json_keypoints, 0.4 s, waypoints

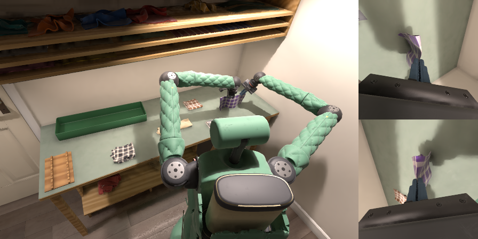R 894 -324 136, 28 35 -89, -59 -67 -45, 2. L 848 -202 137, 44 -7 -89, 89 -9 45, 2. Base. Camera -416 268 1045, 73 -5 -68, -3 -100 4
{"right": {"points": [859.5, -365.8, 242.9, 900.1, -316.8, 140.6, 887.1, -331.5, 130.8]}, "left": {"points": [795.2, -193.8, 243.8, 858.2, -202.7, 141.5, 838.7, -200.6, 131.6]}, "base": [0.0, 0.0, 0.000]}

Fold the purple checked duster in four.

{"right": {"points": [866.0, -372.0, 240.5, 899.8, -307.5, 144.6, 891.5, -322.2, 133.8]}, "left": {"points": [793.2, -171.1, 240.9, 861.3, -197.3, 145.1, 845.6, -191.4, 134.3]}, "base": [-0.2, 0.0, 0.000]}
